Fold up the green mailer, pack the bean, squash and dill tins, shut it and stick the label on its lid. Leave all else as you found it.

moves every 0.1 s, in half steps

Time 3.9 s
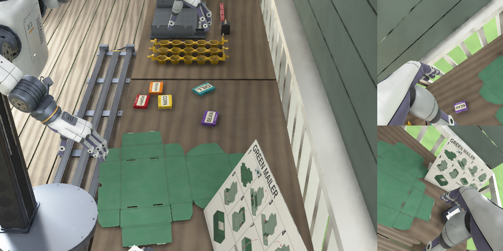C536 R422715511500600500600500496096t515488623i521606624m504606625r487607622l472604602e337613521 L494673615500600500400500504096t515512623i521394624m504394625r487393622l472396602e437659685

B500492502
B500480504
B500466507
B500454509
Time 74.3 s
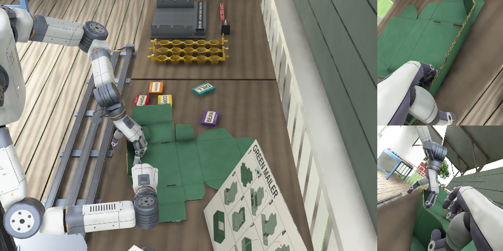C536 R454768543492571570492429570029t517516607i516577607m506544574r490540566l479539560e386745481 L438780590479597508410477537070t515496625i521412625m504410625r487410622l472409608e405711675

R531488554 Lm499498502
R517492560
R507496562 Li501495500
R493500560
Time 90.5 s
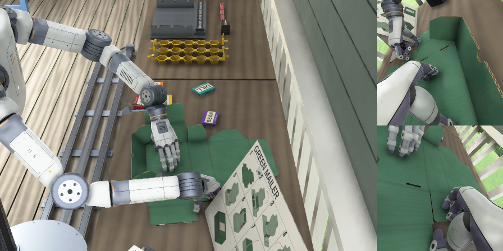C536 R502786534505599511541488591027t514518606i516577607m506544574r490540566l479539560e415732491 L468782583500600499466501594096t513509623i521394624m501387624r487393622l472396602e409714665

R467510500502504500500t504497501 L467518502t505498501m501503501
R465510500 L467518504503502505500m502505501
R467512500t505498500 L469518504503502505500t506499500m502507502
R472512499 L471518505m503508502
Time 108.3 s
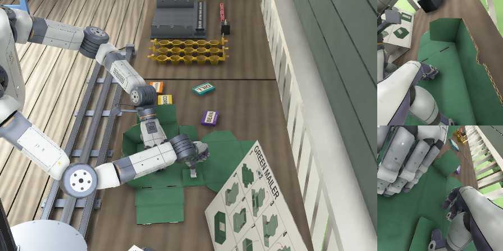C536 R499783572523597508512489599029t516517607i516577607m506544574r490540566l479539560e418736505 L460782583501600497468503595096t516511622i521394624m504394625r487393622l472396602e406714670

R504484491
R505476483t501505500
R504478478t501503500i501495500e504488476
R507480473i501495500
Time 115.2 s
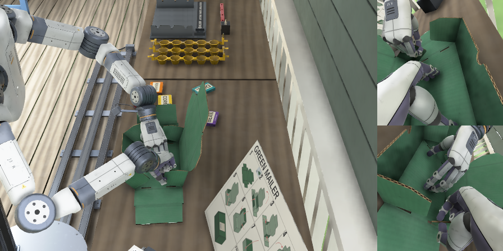C536 R473777550534594501513494599000t509535607i520547606m507546561r490544555l478542551e396736474 L460782583501600498469503595096t516512622i521394624m505394625r487393622l472396602e406714669

R492524499502500476500
R492526499502500476500
R494524499502500478500
R496522499501498484500
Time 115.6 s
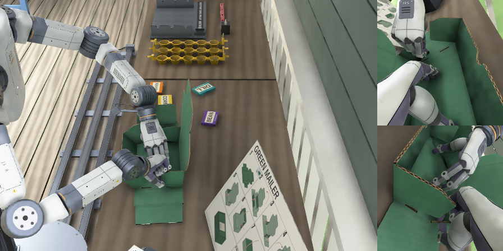C536 R472779550550587503511491599000t509535607i520547607m507546561r490544555l478542551e388738472 L460782583501600497469503595096t516512622i521394624m504394625r487393622l472396602e406714669

R498518498499500492500
R502514498500500498500
hold
Lm498506503
R502510500500500502500
hold
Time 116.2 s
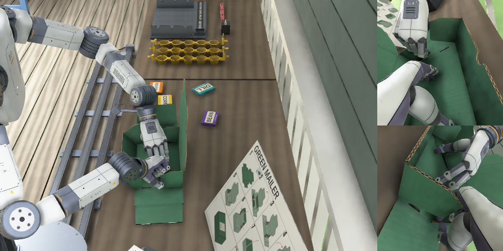C536 R472780550553585503511490599000t509535607i520547607m507546562r490544555l478542551e385738471 L460782583501600497469503595096t516512622i521394624m504394625r487393622l472396602e406714669

hold
hold
hold
hold
hold
hold
hold
hold
Lm498505503
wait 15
Lm498504502
Lt502497501
hold
hold
hold
hold
hold
hold
hold
Lm498503502
hold
hold
hold
hold
hold
hold
Lm498503502
hold
hold
Rt510518490i503488490
Lm498502502
hold
hold
hold
hold
hold
L501512506t501494503i500503501m499505502r500503500l500502501
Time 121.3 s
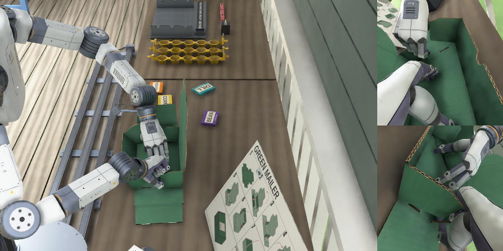C536 R472780550553585503511490599000t509535607i520547607m507546562r490544555l478542551e385738471 L460782583501600497469503595096t516512622i521394624m504394625r487393622l472396602e406714669

L507484505t500479503i500515501m500513501r500512500l500509505
R502510498 L510456502506494503500t499482502m501513500
L504434499502486500500t499489500i500512500m501509499r500511500
L490432500501468494500t499495499i500510500m500511500r500511500l501510503
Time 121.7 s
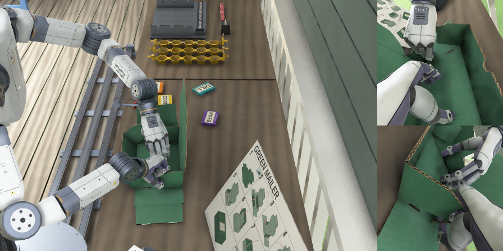C536 R472780550553585503511490599000t509535607i520547606m507546561r490544555l478542551e385738471 L461774583500600500465500594070t515493625i521410625m504406625r487405622l472405607e408710671

L475438502502452490500t500491499i500512500m500512500r500511500l501511502
L462448505498442487500t500489500i500511500m500512500r500511500l500512501
L452458505495438485500t500489500i500511500m500512500r500511500l500509500
L444476508491436480500t500491500i500512500m500512500r500512500l500510500
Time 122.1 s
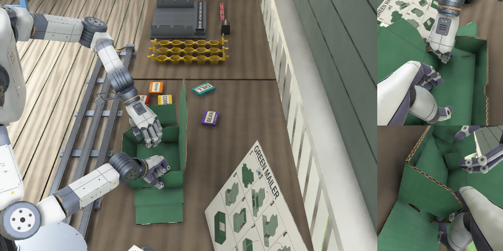C536 R472780550553585503511490599000t509535607i520547606m507546561r490544555l478542551e385738471 L453763584509600500432506573046t515483625i521423626m504420626r487419622l473419609e403709679

L435492509490436476500t500491500i500512500m500513500r500512500l500512500
L429504511488438475500t500491500i500506500m500508500r500511500l500511500
L427512511486438475500t500497500i500504500m500506500r500506500l500504500
L433520510488442475500m500501500r500504500l500503500e445586466
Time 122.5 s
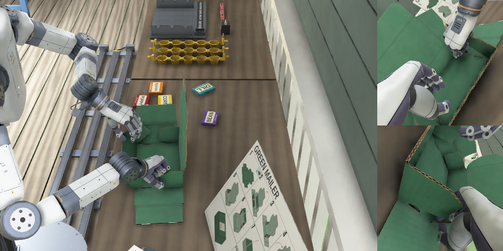C536 R472780550553585503511490599000t509535607i520547606m507546561r490544555l478542551e385738471 L440762587527596499410525535025t515473625i521433626m504432626r487432622l472431609e391727678

L448528507490448478500t501487496i500509498m500505498l500501500e455572459
L479540504491460484500t500498500i500501500m500502500
L506550501492472488500
L524550502498484491500
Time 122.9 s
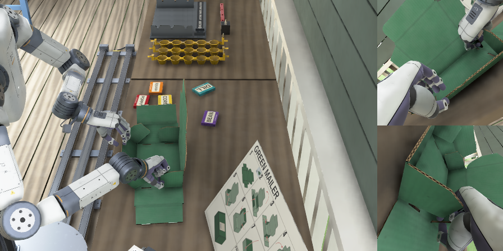C536 R472780550553585503511490599000t509535607i520547606m507546561r490544555l478542551e385738471 L434769588539592502408539505018t515469624i521437625m504435625r487434622l472432609e383739671

L524542502
L516526501500498498500
hold
hold
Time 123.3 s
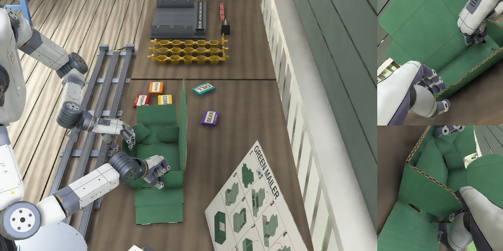C536 R472780550553585503511490599000t509535607i520547606m507546561r490544555l478542551e385738471 L438774588541591503409541502021t515472625i521435626m504435626r487434622l472432609e381741670

hold
L502500500t500494500i500506500m500506500r500506500l500505500
hold
L504500501500500502500t500494500i500506500m500506500r500506499l500506500
L504500499499500504500t500494500i500507500m500506500r500506499l500506500
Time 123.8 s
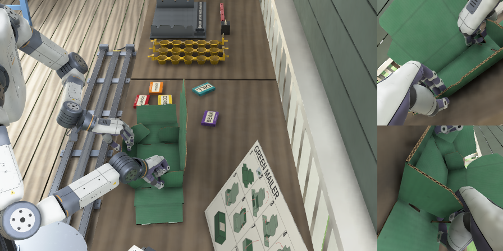C536 R472780550553585503511490599000t509535607i520547606m507546561r490544555l478542551e385738471 L438774588540591503409540502010t515466625i521441626m504440626r487440622l472437609e381741670

L506498499499500504500t500495500i500506500m500506500r500506500l500506500
L506498499501500506500t500494499i500507499m500506499l500506500
L510498502500500512500t500494499m500506499r500505500l500506500e514490499
L514496501499500518500t500495498m500501499r500507500l500508500e520486500
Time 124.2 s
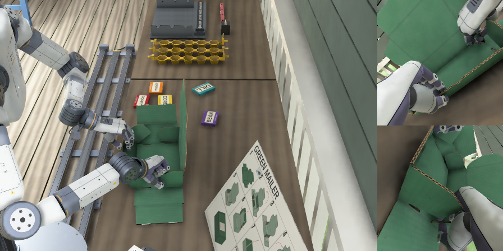C536 R472780550553585503511490599000t509535607i520547606m507546561r490544555l478542551e385738471 L439774588537593503407537502001t515462625i521446626m504446626r487445622l472443610e383740670

L518494501498500522500t501488496i500506498m500501499
L520496502499500526500t502482493i499510496m500503498
L522496502499500528500r501503498
L520498502499500528500t502482493i499510496m500504498r501504498
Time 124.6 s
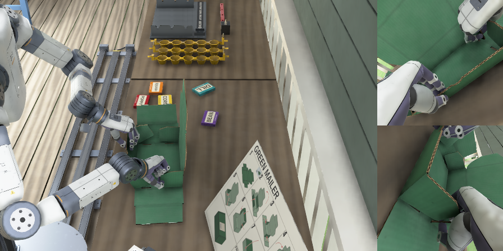C536 R472780550553585503511490599000t509535607i520547606m507546561r490544555l478542551e385738471 L441772588521598502402521501000t515461624i521447626m504447625r487450622l472450610e388737669

L514500501499500518500
Lr501503499
hold
hold
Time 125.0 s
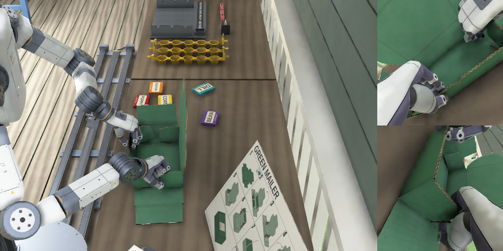C536 R472780550553585503511490599000t509535607i520547606m507546561r490544555l478542551e385738471 L443772588510599501401510501000t515461624i520447625m504448625r488450622l472450610e390736668

L504506501
L506510501
L510512500499498506500
L512512500500498512500
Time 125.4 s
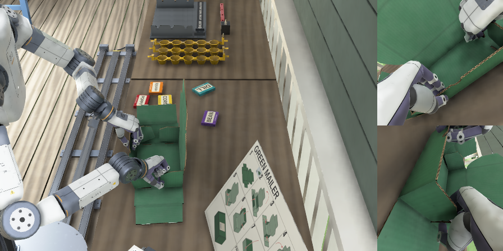C536 R472780550553585503511490599000t509535607i520547606m507546561r490544555l478542551e385738471 L444772588509600501400509501000t515461624i520448625m504448624r488450622l472450610e390735668

L516512501499500516500m501502500
L516514501499500518500
L514514501499500518500e515490495
L512516502501498516500
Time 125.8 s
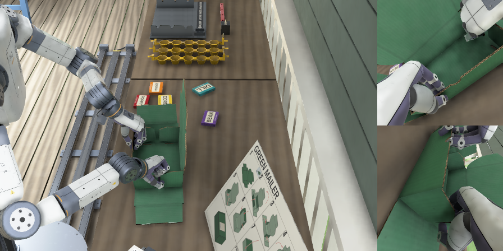C536 R472780550553585503511490599000t509535607i520547606m507546561r490544555l478542551e385738471 L446772588496600500400496501000t515461624i520448625m505448625r488450622l472450610e393733666

L510516502500498512500
L506516501
L504516501499500504500
hold
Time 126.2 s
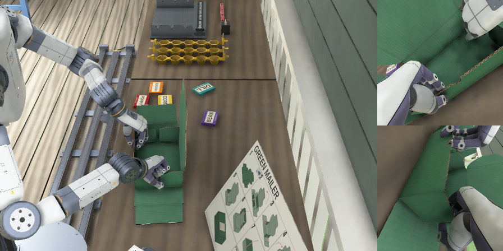C536 R472780550553585503511490599000t509535607i520547606m507546561r490544555l478542551e385738471 L447772589492600499400492501000t515461624i520448625m505448625r488450622l472450610e394732666

hold
hold
R504510499500500500500t509514493i502491493
R504512499501500494500t509511494i502493494
R506512499500500490500t508509496i501495496
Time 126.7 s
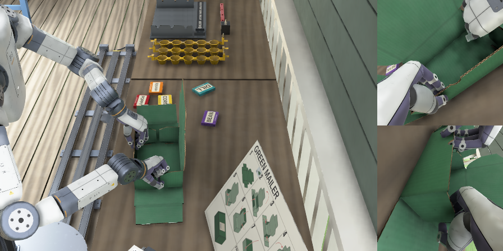C536 R472780550556583503510489599000t509535607i520547606m507546561r490544555l478542551e384738471 L447772589492600499400492501000t515461624i520448625m505448625r488450622l472450610e395732666

R508512499500500488500t508508497i501496497
R510512500500500488500t508507497i501497497
R510512500500500488500t507506497i501497498
R510512500500500488500t506505498i500498499m500499502r500499501l500499501
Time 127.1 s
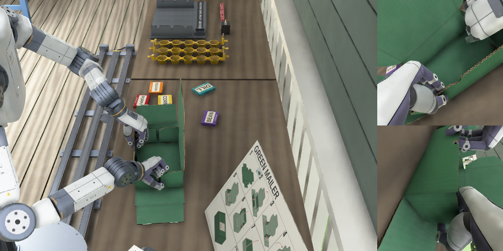C536 R473780550564577503509488599000t512534607i521547605m507546562r490543555l478542551e382740471 L447772588492600499400492501000t515461624i520448625m505448625r488450622l472450610e395732666

R510512500500500488500r500499502
Ri499499500m500498503l501499502
Rm499499504r500499502 Lt503482494i500508497r500503498
hold
